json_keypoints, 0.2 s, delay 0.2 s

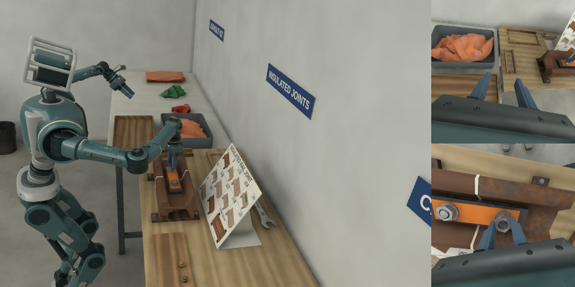R 518 -202 143, -1 1 -100, -17 99 1, 29. L 440 309 320, 67 -32 -66, -43 -90 1, 50. Base. Camera 17 -1610 1018, 41 80 -45, 91 -41 9
{"right": {"points": [518.6, -202.9, 263.1, 522.1, -226.2, 142.8, 513.8, -177.8, 143.3]}, "left": {"points": [359.4, 348.1, 399.8, 425.2, 277.8, 320.1, 455.1, 340.9, 319.8]}, "base": [0.0, 0.0, 0.000]}

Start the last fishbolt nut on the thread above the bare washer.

{"right": {"points": [518.6, -203.3, 258.0, 517.5, -221.2, 137.9, 518.7, -183.9, 138.2]}, "left": {"points": [359.3, 348.1, 399.7, 425.1, 277.7, 320.1, 455.1, 340.8, 319.7]}, "base": [0.1, 0.0, 0.000]}
